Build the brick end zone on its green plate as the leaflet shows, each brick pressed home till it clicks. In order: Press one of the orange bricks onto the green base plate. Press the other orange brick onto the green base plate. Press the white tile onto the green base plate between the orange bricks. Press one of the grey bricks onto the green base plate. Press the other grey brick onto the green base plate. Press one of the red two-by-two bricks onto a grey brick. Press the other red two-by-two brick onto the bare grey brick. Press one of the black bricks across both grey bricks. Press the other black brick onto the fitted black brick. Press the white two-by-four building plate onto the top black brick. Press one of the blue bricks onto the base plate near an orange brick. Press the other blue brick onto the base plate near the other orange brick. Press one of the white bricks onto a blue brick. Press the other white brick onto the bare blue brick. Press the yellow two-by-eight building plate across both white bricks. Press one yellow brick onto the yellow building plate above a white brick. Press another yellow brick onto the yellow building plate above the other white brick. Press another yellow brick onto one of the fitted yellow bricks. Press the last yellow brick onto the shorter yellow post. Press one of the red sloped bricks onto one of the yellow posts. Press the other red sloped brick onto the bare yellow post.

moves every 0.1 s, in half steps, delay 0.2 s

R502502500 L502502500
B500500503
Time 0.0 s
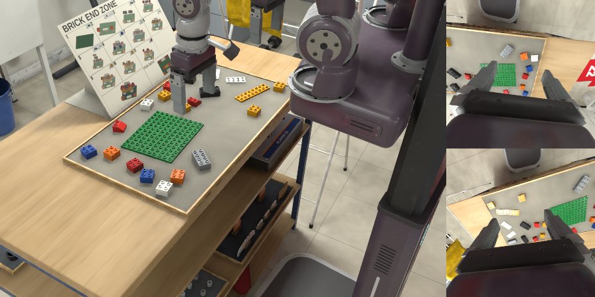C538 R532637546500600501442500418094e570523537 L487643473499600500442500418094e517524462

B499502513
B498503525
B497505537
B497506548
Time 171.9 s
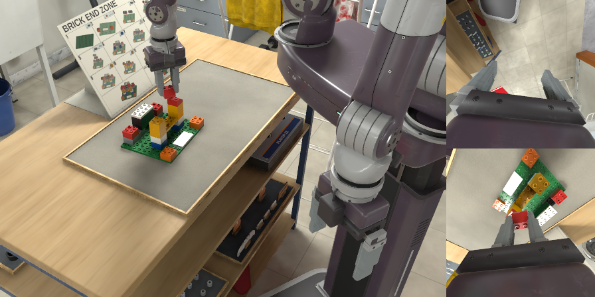C538 R465668523501600501406501466030e486545517 L547643368500600499549500413094e568523389

R480516444500576500500
R481520451498564502500
R487520459498548502500
R492522473500530500500
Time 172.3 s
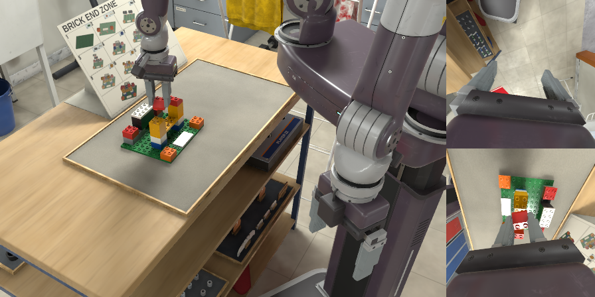C538 R461670511501600501403500523030e483548508 L547643368500600499549500413094e568523389

R495522486500516500500
hold
R500504498500502502500
hold
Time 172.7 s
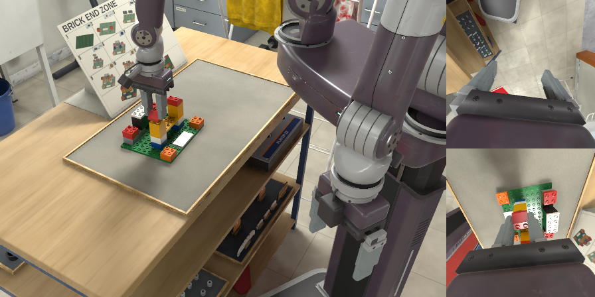C538 R459674506501600500409501542030e480552504 L547643368500600499549500413094e568523389

hold
R502504504
R502506506
R504508506
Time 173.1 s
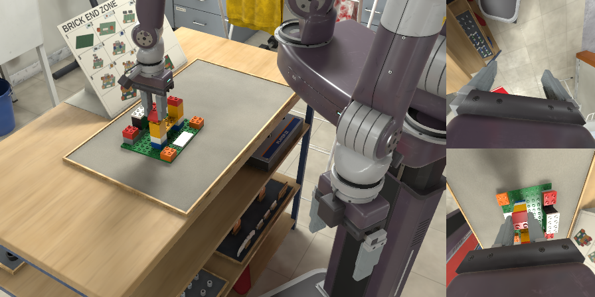C538 R459675506500600500409500542030e480552504 L547643368500600499549500413094e568523389

R506512504
R504512502
R502512500
R502516500
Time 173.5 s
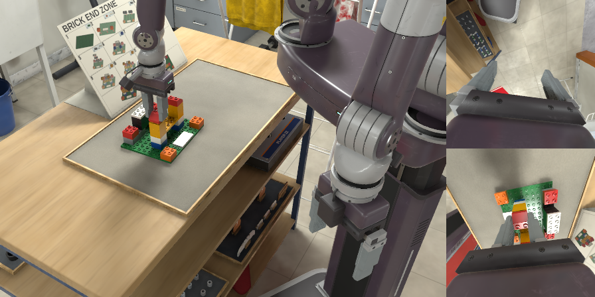C538 R459676507500600500409500542030e479553505 L547643368500600499549500413094e568523389

R502520500
R502516500
hold
R502508500
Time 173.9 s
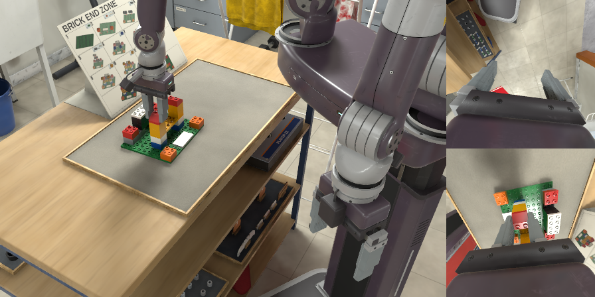C538 R459677507499600501409499542030e479554505 L547643367499600500549500413094e568523389

R502502500
R502500500
hold
hold
